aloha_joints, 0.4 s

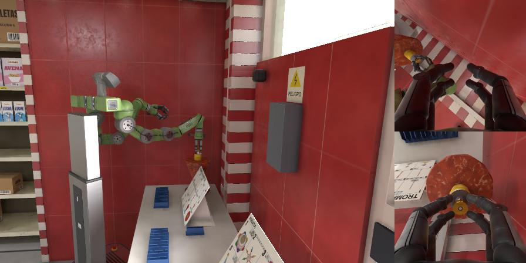R joints 13 56 21 37 64 -151 6, 673 -330 358, 0 1 -100, 71 70 1, 23, tips 19 -20 147, 18 20 147, -18 20 147, -18 -20 147. L joints -41 -4 87 74 14 -108 -107, 544 -84 638, 89 -30 -35, 45 38 81, 23, tips 19 19 146, 18 -20 147, -18 -20 147, -18 20 147. Torso joints 769. Base. Camera -835 -1679 864, 73 66 -17, 67 -74 1
[-0.710, -0.071, 1.518, 1.288, 0.241, -1.878, -1.863, 0.18, 0.019, 0.019, 0.146, 0.018, -0.020, 0.147, -0.018, -0.020, 0.147, -0.018, 0.020, 0.147, 0.224, 0.985, 0.366, 0.638, 1.112, -2.642, 0.102, 0.19, 0.019, -0.020, 0.147, 0.018, 0.020, 0.147, -0.018, 0.020, 0.147, -0.018, -0.020, 0.147, 0.769, 0.000, 0.000, 0.000]

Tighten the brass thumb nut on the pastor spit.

[-0.710, -0.080, 1.514, 1.295, 0.238, -1.872, -1.864, 0.18, 0.019, 0.020, 0.147, 0.018, -0.020, 0.146, -0.018, -0.020, 0.147, -0.018, 0.020, 0.146, 0.220, 1.015, 0.249, 0.753, 1.165, -2.712, -0.717, 0.19, 0.019, -0.020, 0.147, 0.018, 0.020, 0.146, -0.018, 0.021, 0.147, -0.018, -0.019, 0.147, 0.772, 0.000, 0.000, 0.000]
